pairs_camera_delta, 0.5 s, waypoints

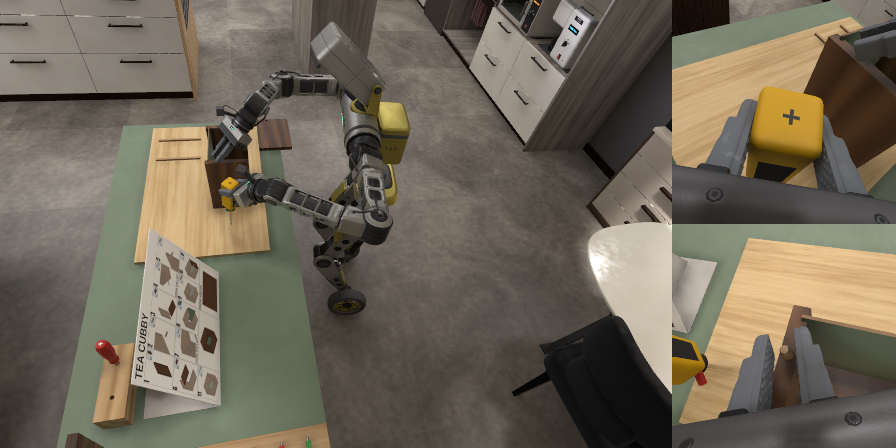R -385 -221 1294, -64 73 23, -59 -66 46, 18. L -331 -112 1226, -79 -12 60, 53 -62 58, 42. Base. Camera 2019, 11 -63 -77

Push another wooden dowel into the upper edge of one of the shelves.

R: position x=+2 y=-7 z=-8 grip=+2 | L: position x=+0 y=-1 z=-1 rotation rx=+0.0 ry=-0.1 rz=+0.1 grip=-10 | base forward=+0 left=+0 turn_left=+0.0
